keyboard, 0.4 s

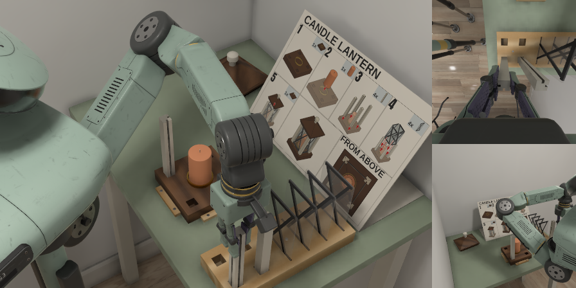R 42 876 622, 0 100 0, 85 0 53, 19. Base. Camera 1855, 0 72 70, 100 0 0

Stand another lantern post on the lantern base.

> r38 w4 x19
